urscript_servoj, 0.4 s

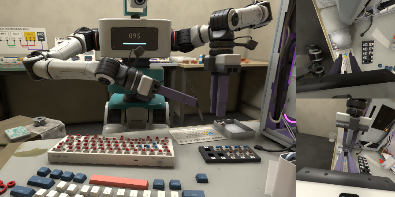R joints 71 19 -80 87 -60 34 -60, 464 185 105, -4 94 -34, 99 8 11, 14. L joints 119 52 -119 106 -79 77 146, 469 268 75, 10 1 -100, 99 12 10, 28. Torso joints 204. Base. Camera 1025 47 270, -96 2 -27, 1 100 1
servoj([1.2334, 0.3298, -1.4014, 1.5103, -1.0414, 0.5960, -1.0416]) # right
rq_move(228) # right
servoj([2.0846, 0.9082, -2.0799, 1.8568, -1.3781, 1.3462, 2.5507]) # left
rq_move(200) # left
set_torso([0.204])
set_base([0.000, 0.000, 0.0000])

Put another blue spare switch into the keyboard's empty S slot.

servoj([1.3359, 0.4978, -1.3984, 1.5102, -1.0296, 0.7572, -0.9840]) # right
rq_move(255) # right
servoj([1.9696, 0.6925, -2.0247, 1.5446, -1.2985, 1.3535, 2.4192]) # left
rq_move(228) # left
set_base([0.000, 0.000, 0.0002])
